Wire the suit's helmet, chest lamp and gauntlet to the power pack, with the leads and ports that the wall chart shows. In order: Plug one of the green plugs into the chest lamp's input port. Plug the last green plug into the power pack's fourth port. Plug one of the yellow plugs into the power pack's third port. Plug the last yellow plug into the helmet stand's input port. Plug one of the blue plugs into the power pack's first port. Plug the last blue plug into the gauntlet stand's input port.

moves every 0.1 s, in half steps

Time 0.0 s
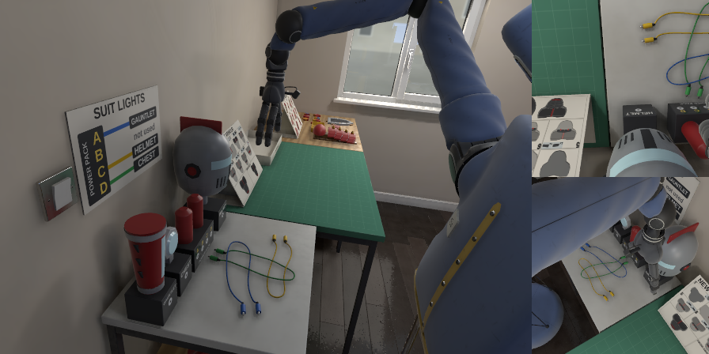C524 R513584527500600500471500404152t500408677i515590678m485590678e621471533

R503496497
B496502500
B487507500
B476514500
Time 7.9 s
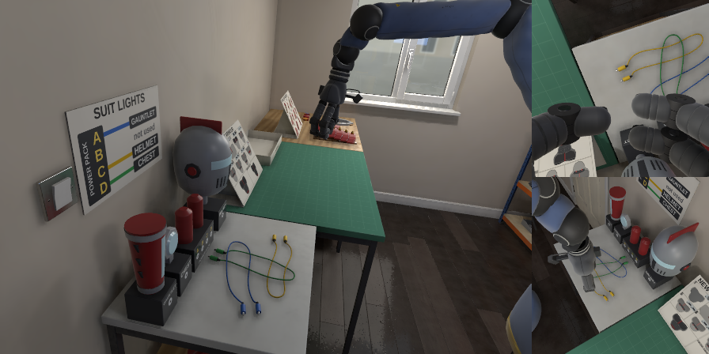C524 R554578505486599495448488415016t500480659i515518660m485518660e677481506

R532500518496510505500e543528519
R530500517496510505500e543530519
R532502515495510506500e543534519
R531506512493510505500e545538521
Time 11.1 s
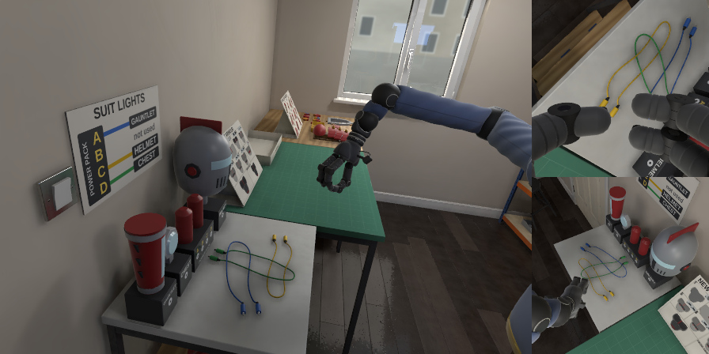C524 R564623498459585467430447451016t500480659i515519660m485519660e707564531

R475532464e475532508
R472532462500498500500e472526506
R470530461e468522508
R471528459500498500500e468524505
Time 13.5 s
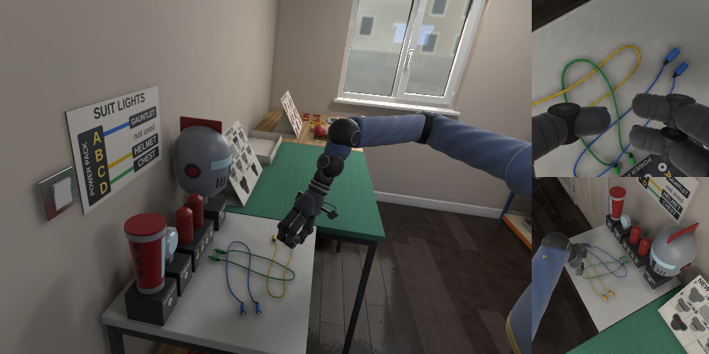C524 R531647452464591477442460430016t500480659i515519660m485519660e649570533

R488502477512496502500e464476494
R488496480512496502500e468464495
R488496483512496502500e469464493
R491496485512496502500e471470492
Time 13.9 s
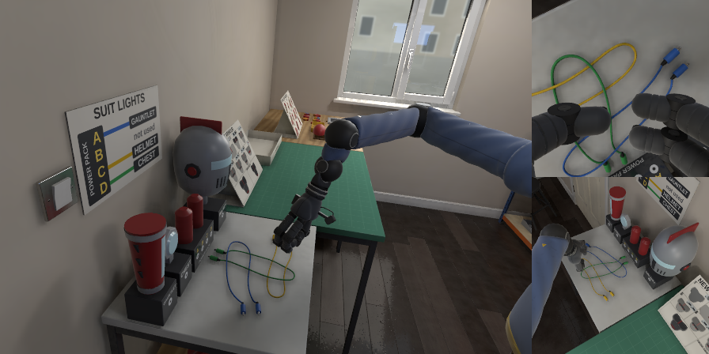C524 R528647448464592483444465425016t500480659i515519660m485519660e641563531

R492496488512496502500e473468492
R490494490512496502500e475470493
R491494492512498502500e472472490
R492494494512498502500e475468490
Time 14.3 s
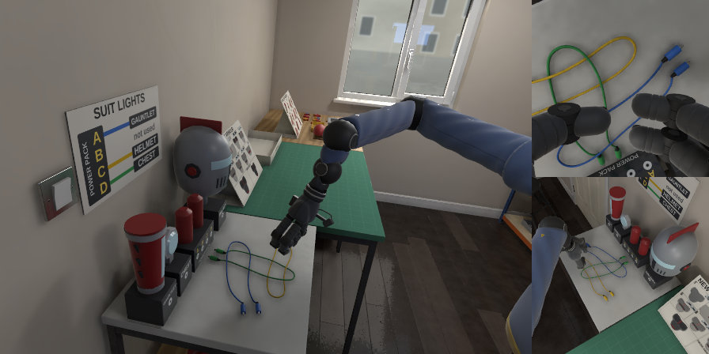C524 R526647447463592490447470421016t500480659i515519660m485519660e634556529

R495496496512498502500e478470490
R494492498512498502500e482466491
R494490498512498502500e482464491
R497492500512498502500e483468489
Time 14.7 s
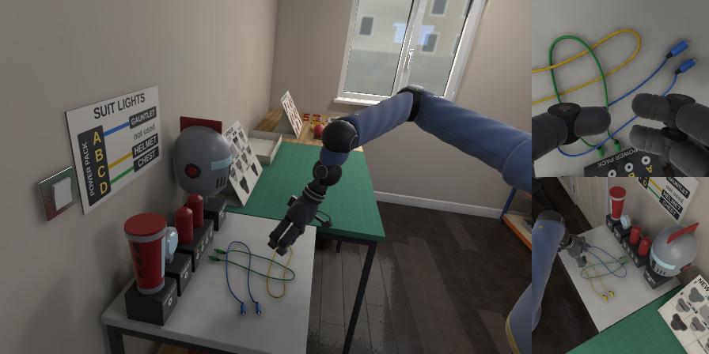C524 R524646447462593497448476418016t500480659i515519660m485519660e629549526

R496490502512498502500e486468492
R497492503512498502500e485472490
R496490505512498502500e485474490
R496490505512498502500e488472490
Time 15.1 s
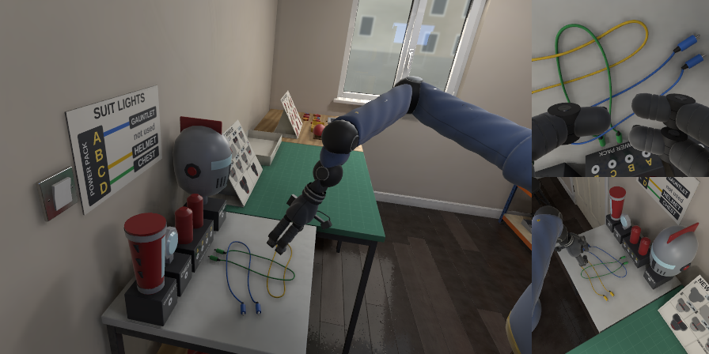C524 R523645448461592503450482415016t500480659i515519660m485519660e625542524

R498490506510500503500e490472490
R498490506509500502500e492474491
R498488506509500502500e492474491
R498490509509500502500e493474489
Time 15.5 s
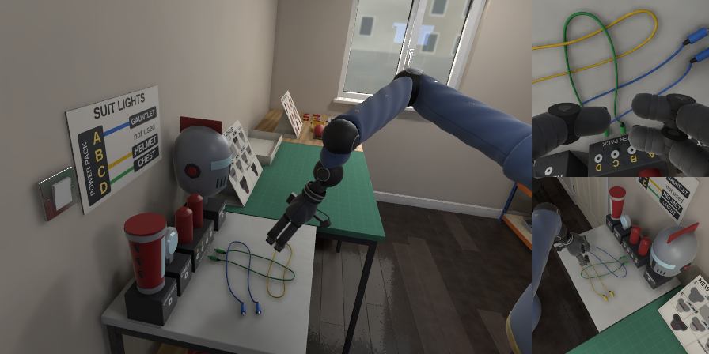C524 R522643450460591509450487414016t500480659i515519660m485519660e623535521

R498490509509500502500e495476491
R498488506509500502500e493480492
R499488507509500502500e493482492
R499488507507500501500e498480493
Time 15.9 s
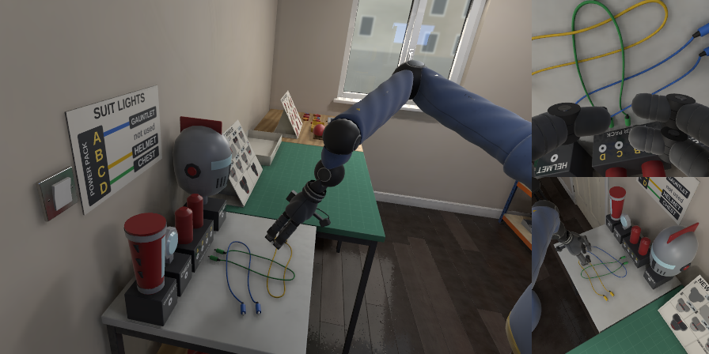C524 R521641453458590515451491413016t500480659i515519660m485519660e621530519

R499492507507500501500e498486496
R499490507507500501500e498488496
R501490506507500501500e498486496
R501492506506500502500e501488496
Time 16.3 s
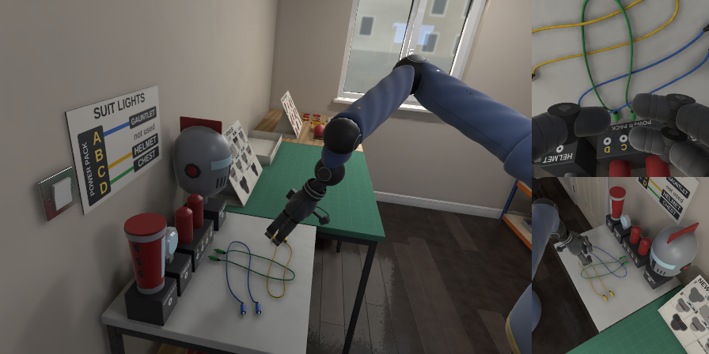C524 R521640455458589519451495413016t500480659i515519660m485519660e620526517

R499492504504500501500e501492498
R502492504504500501500e501492498
R500492503504500501500e501492498
R502492501e503496500
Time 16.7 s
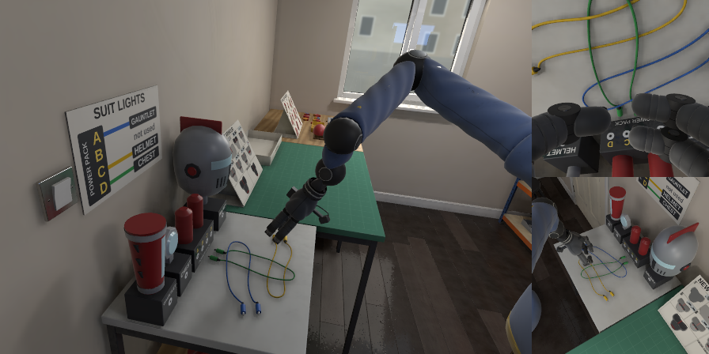C524 R521639456457588521451497413016t500480659i515519660m485519660e619523516

R502494501503500500500e503496500
R502494501
hold
R501494498502500501500
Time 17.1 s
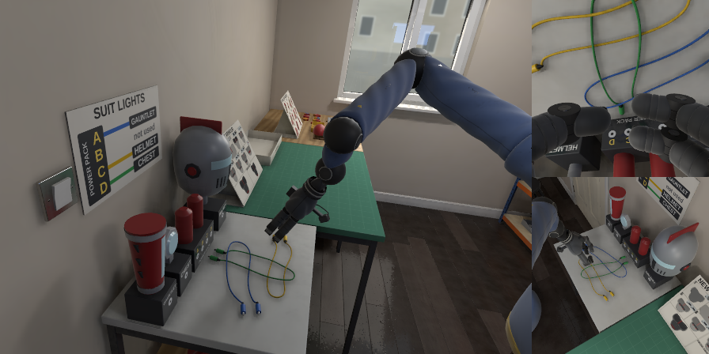C524 R521638457457588522451498413016t500480659i515519660m485519660e619521516

hold
hold
R501498496
hold
